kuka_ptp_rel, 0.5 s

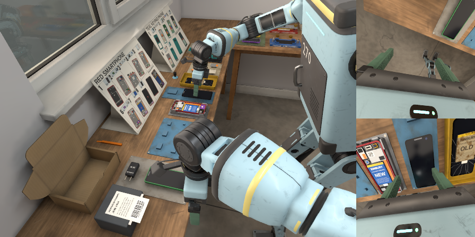R joints 60 43 -62 97 55 -86 54, 472 -258 827, 8 -2 -100, -12 -99 1, 81. L joints 84 72 -76 109 -98 87 -143, 416 402 962, 0 0 -100, 0 -100 0, 110. Torso joints 488. Base. Camera 393 689 1493, 15 -72 -67, -99 -15 -5

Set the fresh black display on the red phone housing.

R: PTP_REL {A1 -0.27, A2 -0.24, A3 0.30, A4 -5.95, A5 2.74, A6 0.55, A7 -4.91}
